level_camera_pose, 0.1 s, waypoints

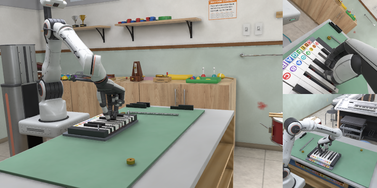R -161 317 1270, 6 100 3, 36 -5 93, 17, tips 21 47 177, 34 86 178, 9 85 178, -14 60 81, -31 59 73. Base. Camera 387, -1 17 99, 100 4 0
R460579568506600503536495593017t500500500i500500500m500500500r500500500l500500500 B500500500

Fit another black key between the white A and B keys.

R460579568506600503536495593019t500498500m500503500r500498510l501498506
